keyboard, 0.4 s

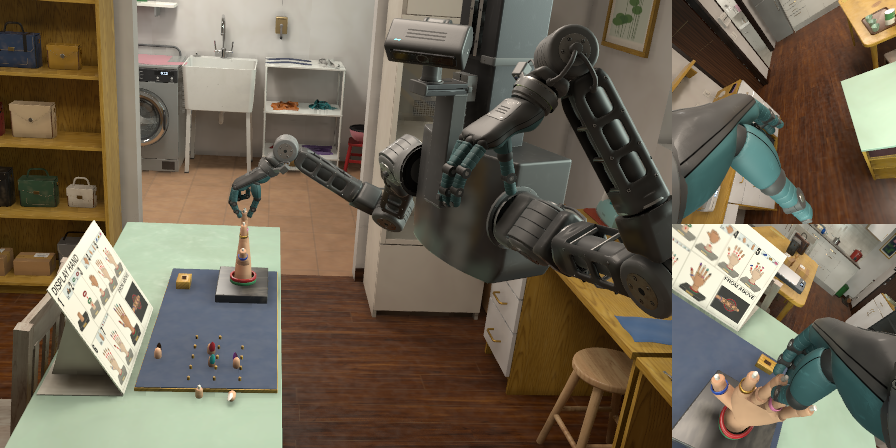R -214 722 1952, -3 100 -1, -100 -3 -8, 11, tips 15 33 124, 24 60 125, 6 59 125, -10 42 58. L 226 308 985, 0 100 0, 90 0 45, 96, tips 15 12 123, 21 -106 124, 4 -106 125, -13 -107 122. Base. Camera 980, 2 35 94, 100 -7 0

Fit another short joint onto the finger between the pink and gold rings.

R> r11 s2 z20 thumb 0 -11 0 index 0 10 1 middle 0 13 0 ring 0 -1 5
